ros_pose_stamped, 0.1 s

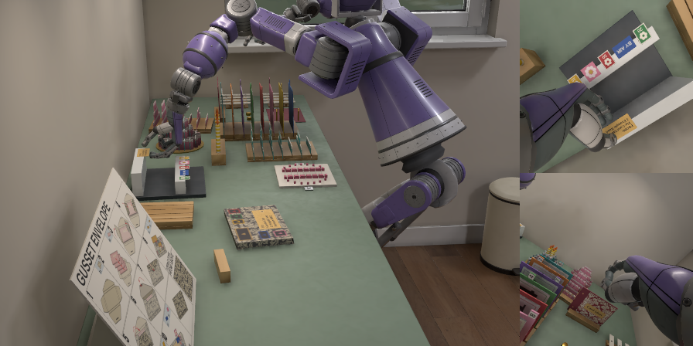R 541 -80 271, 25 24 -94, 68 64 35, 0, tips 33 78 94, 28 110 121, 5 40 64, -10 38 59. L 458 543 88, 60 62 -51, 36 37 86, 23, tips 15 -28 124, 24 -66 125, 7 -66 125, -10 -41 66. Base. Camera -923 1726 730, 59 -72 -37, -78 -63 -1
right_pose: {position: {x: 0.5412, y: -0.0796, z: 0.2712}, orientation: {x: 0.391, y: 0.904, z: 0.161, w: 0.069}}
right_gripper: {position: 0.0000}
right_thumb: {thumb_x: 0.0331, thumb_y: 0.0782, thumb_z: 0.0944}
right_index: {index_x: 0.0283, index_y: 0.1097, index_z: 0.1211}
right_middle: {middle_x: 0.0052, middle_y: 0.0397, middle_z: 0.0643}
right_ring: {ring_x: -0.0097, ring_y: 0.0380, ring_z: 0.0590}
left_pose: {position: {x: 0.4582, y: 0.5433, z: 0.0876}, orientation: {x: 0.328, y: 0.806, z: 0.457, w: 0.184}}
left_gripper: {position: 0.0229}
left_thumb: {thumb_x: 0.0151, thumb_y: -0.0276, thumb_z: 0.1242}
left_index: {index_x: 0.0240, index_y: -0.0655, index_z: 0.1252}
left_middle: {middle_x: 0.0067, middle_y: -0.0655, middle_z: 0.1250}
left_ring: {ring_x: -0.0098, ring_y: -0.0406, ring_z: 0.0663}
base: {forward: 0.0000, left: 0.0000, turn_left: 0.000}

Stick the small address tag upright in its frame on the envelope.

right_pose: {position: {x: 0.5412, y: -0.0798, z: 0.2716}, orientation: {x: 0.391, y: 0.904, z: 0.161, w: 0.070}}
right_thumb: {thumb_x: 0.0330, thumb_y: 0.0784, thumb_z: 0.0950}
right_index: {index_x: 0.0283, index_y: 0.1092, index_z: 0.1216}
right_middle: {middle_x: 0.0052, middle_y: 0.0397, middle_z: 0.0642}
right_ring: {ring_x: -0.0097, ring_y: 0.0380, ring_z: 0.0591}
left_pose: {position: {x: 0.4625, y: 0.5474, z: 0.0914}, orientation: {x: 0.328, y: 0.806, z: 0.457, w: 0.184}}
left_gripper: {position: 0.0225}
left_thumb: {thumb_x: 0.0152, thumb_y: -0.0276, thumb_z: 0.1241}
left_ring: {ring_x: -0.0099, ring_y: -0.0406, ring_z: 0.0660}
base: {forward: -0.0003, left: 0.0000, turn_left: 0.000}
